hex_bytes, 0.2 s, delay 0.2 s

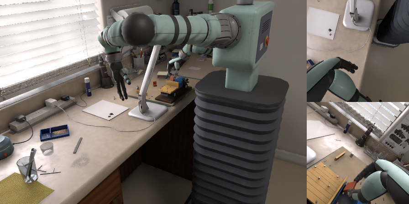R 88 493 1364, -10 98 -15, -82 0 57, 9, tips 13 24 104, 13 54 105, 5 38 53. L -114 381 908, 39 57 -72, 27 -82 -50, 81, tips 13 10 103, 18 -89 104, 3 -90 105. Base. Camera 612, -2 43 90, 100 4 0

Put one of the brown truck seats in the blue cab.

7FA80780981280381AFFF8008008008008008008008008007FE7FD7FD800800800000800800800800800800800800800800800800
